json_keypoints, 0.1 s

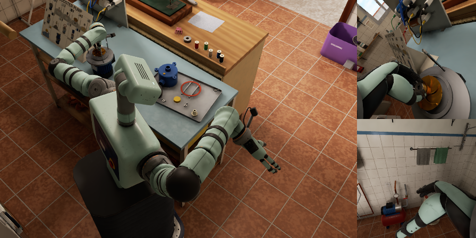R 367 -391 481, 68 -20 -71, -26 -96 2, 81, tips 13 -10 103, 18 89 104, 3 90 105. L 171 749 191, 0 -1 -100, 5 -100 1, 15, tips 14 -26 104, 21 -54 105, 5 -54 105. Base. Camera -208 -745 1438, 32 53 -79, 86 -51 1
{"right": {"points": [286.1, -367.4, 565.8, 380.8, -342.8, 480.0, 354.1, -439.8, 481.7], "thumb": [12.6, -10.3, 103.3], "index": [17.8, 89.0, 104.3], "middle": [3.4, 89.7, 105.3]}, "left": {"points": [171.4, 750.2, 310.7, 171.9, 732.0, 190.8, 170.2, 766.9, 190.6], "thumb": [13.5, -26.5, 103.6], "index": [20.5, -53.6, 105.3], "middle": [5.0, -54.4, 104.9]}, "base": [0.0, 0.0, 0.000]}

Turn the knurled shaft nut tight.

{"right": {"points": [286.7, -367.9, 565.6, 381.2, -343.1, 479.7, 354.6, -440.1, 481.3]}, "left": {"points": [172.1, 749.7, 312.0, 167.2, 739.7, 192.0, 175.6, 758.5, 191.9], "thumb": [13.6, -38.2, 100.6], "index": [19.3, -46.9, 103.5], "middle": [5.0, -48.3, 102.5]}, "base": [0.0, 0.0, 0.001]}
